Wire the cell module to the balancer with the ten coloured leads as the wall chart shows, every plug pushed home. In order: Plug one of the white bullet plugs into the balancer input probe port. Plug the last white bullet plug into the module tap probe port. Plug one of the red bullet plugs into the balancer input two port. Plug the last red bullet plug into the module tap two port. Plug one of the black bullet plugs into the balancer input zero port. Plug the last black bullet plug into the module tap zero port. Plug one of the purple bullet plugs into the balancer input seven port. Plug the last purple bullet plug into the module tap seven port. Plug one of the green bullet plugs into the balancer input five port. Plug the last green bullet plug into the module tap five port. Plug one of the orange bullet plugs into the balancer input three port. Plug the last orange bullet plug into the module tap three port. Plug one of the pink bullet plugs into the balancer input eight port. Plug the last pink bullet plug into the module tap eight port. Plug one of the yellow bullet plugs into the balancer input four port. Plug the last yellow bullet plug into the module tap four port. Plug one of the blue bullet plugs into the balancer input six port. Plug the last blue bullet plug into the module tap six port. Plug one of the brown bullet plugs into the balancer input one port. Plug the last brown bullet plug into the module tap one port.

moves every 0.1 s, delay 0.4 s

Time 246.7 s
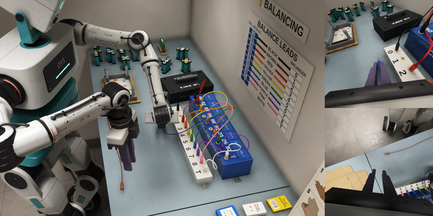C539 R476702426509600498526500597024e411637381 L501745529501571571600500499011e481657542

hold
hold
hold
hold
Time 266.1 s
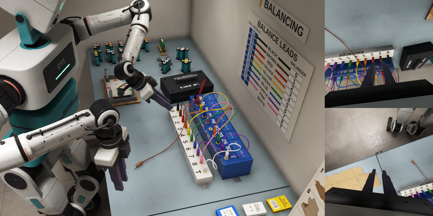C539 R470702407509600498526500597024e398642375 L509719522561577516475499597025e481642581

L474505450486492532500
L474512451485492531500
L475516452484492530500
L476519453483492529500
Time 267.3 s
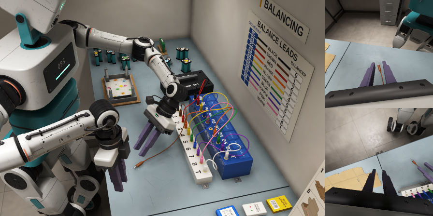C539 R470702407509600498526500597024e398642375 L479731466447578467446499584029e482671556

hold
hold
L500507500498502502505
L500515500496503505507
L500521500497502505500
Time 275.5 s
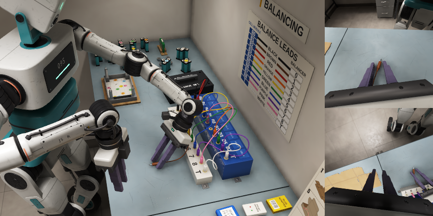C539 R470702407509600498526500597024e398642375 L495745465450583474453500589020e476675535

L500481500
L500477501
L500479501
L500487500
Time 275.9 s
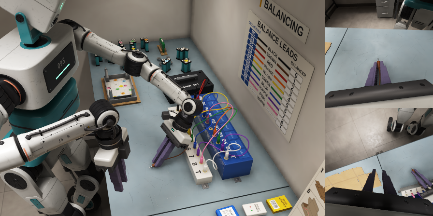C539 R470702407509600498526500597024e398642375 L495745465450583474453500589011e476675535

hold
hold
hold
hold
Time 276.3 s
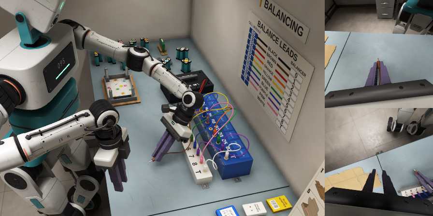C539 R470702407509600498526500597024e397642375 L495737465451583474453500589011e478672539

L505495503503501495500
L512488507506502489500e505480507
L521478514510504481500
L529471519514506474500
L534466521515506470500
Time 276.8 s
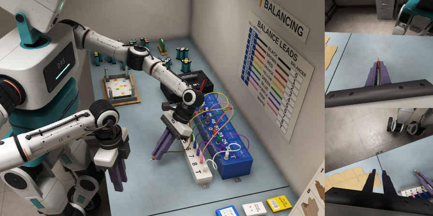C539 R470702407509600498526500597024e397642375 L495735465450583474453500589011e478671538

L535465522515507468500
L536465523514507467500
L536464523513506466500e496461509
L536464523512506466500e494463508
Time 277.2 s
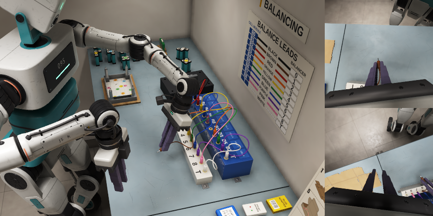C539 R470702407509600498526500597024e398642375 L504726471475596489459500591011e481659542

L536465522512506467500
L535471521510506470500
L535479519508505473500
L534496515505503481500
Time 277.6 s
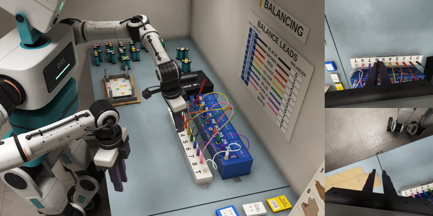C539 R470702407508600498526500597024e398642375 L520711481526596509468500595011e480641546

L532512511503502490500
L526524508e505515499
L519530505e504515497
L511531502
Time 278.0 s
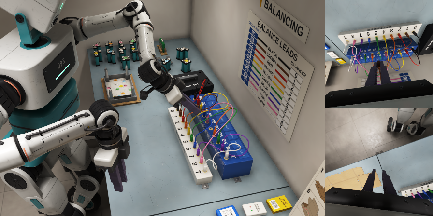C539 R470702407509600498526500597024e398642375 L536698490567572517476499597011e478631550

L505528501
L502521501
L500513500
L500507500
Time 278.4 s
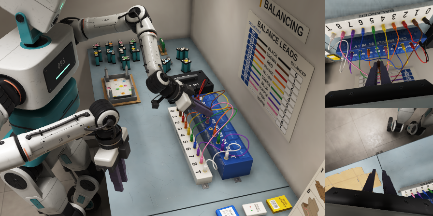C539 R470702407509600498526500597024e398642375 L548707493574565518478498597011e480637550

L500502500
hold
hold
hold
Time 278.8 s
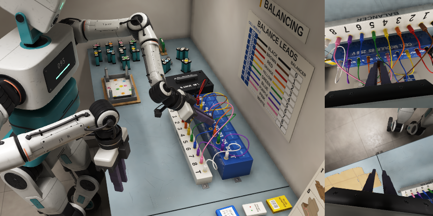C539 R470702407509600498526500597024e397642375 L549716494574565518478498598011e481643548

L501502500
L501504501
L501507501
L501508501
L500508500
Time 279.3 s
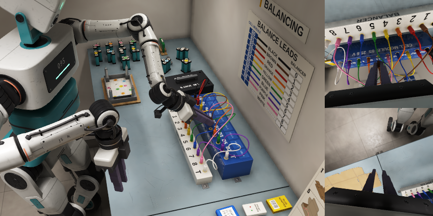C539 R470702407509600498526500597024e397642375 L549717494574565518478498598011e481643548

L500507500
hold
hold
hold
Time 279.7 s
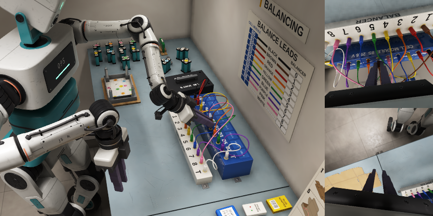C539 R470702407509600498526500597024e398642375 L550719494574565518478498598011e481645548

hold
L500502500500500500500
L500500500500500500510
L500500500500500500508
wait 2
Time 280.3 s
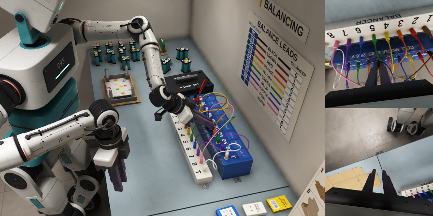C539 R470702407509600498526500597024e398642375 L550720494574565518478499597011e482646548

hold
L501503500499501500500
L502507501498501501500
L505506502499501501500
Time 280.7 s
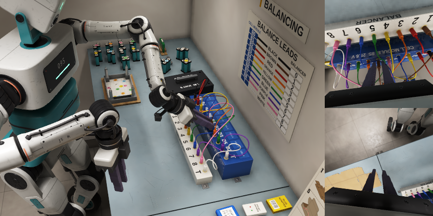C539 R470702407509600498526500597024e398642375 L550720494574564518478499597018e482646548

L508503502e500500500
L507501502
L505500501
L501497500
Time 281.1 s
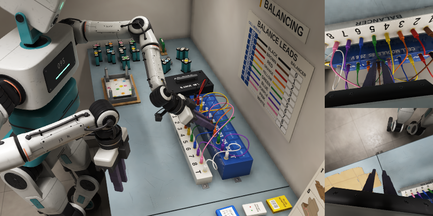C539 R470702407509600498526500597024e397642375 L550722494574565516479500598019e482646549

L495495499
L493493498
L494494498
L496497499
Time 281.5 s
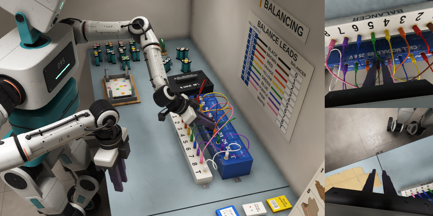C539 R470702407509600498526500597024e398642375 L553722495574565516479500598019e482647549

hold
L500500500
hold
hold
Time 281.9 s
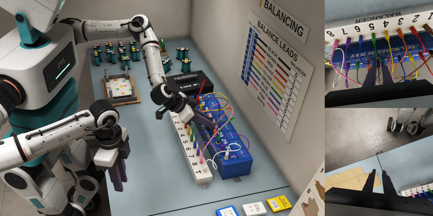C539 R470702407509600498526500597024e397642375 L551720494574565516479500598019e482645549

L500500500500500500482
hold
hold
hold
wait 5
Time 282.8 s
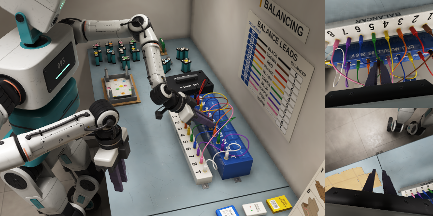C539 R470702407509600498526500597024e397642375 L550719494574565516479500598010e482645550

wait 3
L500505500
L499510500
L499517500
L499520499
L499523500
L499525500e500507497
L498519500e500504501
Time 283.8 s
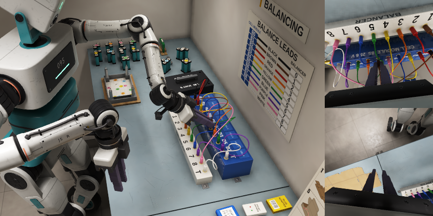C539 R470702407509600498526500597024e397642375 L550720494575565516479500598010e482646549

L499514500e501504502
L499507500e500498504
L500501500
L500500500
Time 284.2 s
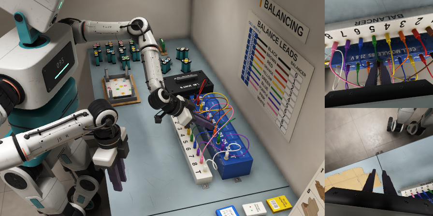C539 R470702407509600498526500597024e398642375 L550722494577562517479500598011e482647548

hold
hold
hold
L499500500499500501514
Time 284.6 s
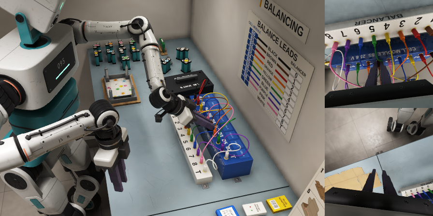C539 R470702407509600498526500597024e397642375 L551722494575564516479500598011e482646548

hold
hold
hold
L500499500
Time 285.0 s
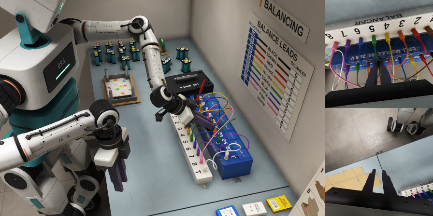C539 R470702407509600498526500597024e398642375 L551722494574565516479500598011e482646549

L496495499
L490489498
L483480496
L478472495
